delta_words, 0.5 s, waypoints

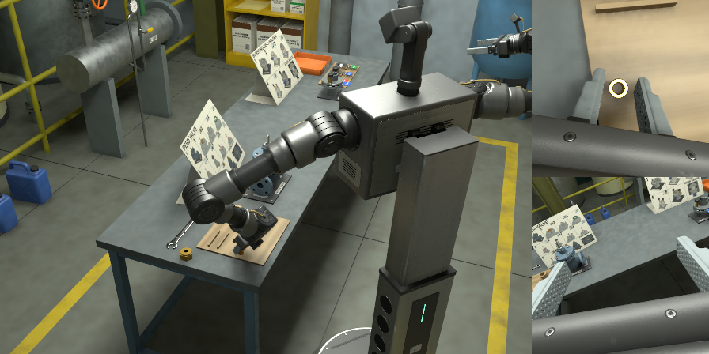R 749 725 1935, -79 29 54, 57 4 82, 110. L -95 1286 1496, -39 85 35, 67 0 75, 32. Base. Camera 2118, 0 55 83, 100 0 0

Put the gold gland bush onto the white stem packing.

R right 0 L right 0 close 32 B500500500
